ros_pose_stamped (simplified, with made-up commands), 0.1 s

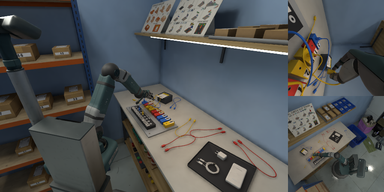R 680 -204 149, 41 -59 -69, 91 35 25, 2, tips 13 35 124, 17 57 126, 7 45 63. Base. Camera -438 -438 742, 86 25 -45, 26 -96 -3
pose: {position: {x: 0.6797, y: -0.2041, z: 0.1491}, orientation: {x: 0.559, y: 0.729, z: -0.120, w: 0.376}}
gripper: {position: 0.0016}
thumb: {thumb_x: 0.0132, thumb_y: 0.0345, thumb_z: 0.1242}
index: {index_x: 0.0169, index_y: 0.0572, index_z: 0.1260}
middle: {middle_x: 0.0070, middle_y: 0.0450, middle_z: 0.0629}
base: {forward: 0.0000, left: 0.0000, turn_left: 0.000}

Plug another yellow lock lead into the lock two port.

pose: {position: {x: 0.6707, y: -0.1929, z: 0.1321}, orientation: {x: 0.539, y: 0.742, z: -0.131, w: 0.376}}
gripper: {position: 0.0000}
thumb: {thumb_x: 0.0152, thumb_y: 0.0485, thumb_z: 0.1202}
index: {index_x: 0.0179, index_y: 0.0432, index_z: 0.1210}
base: {forward: 0.0001, left: 0.0000, turn_left: 0.000}
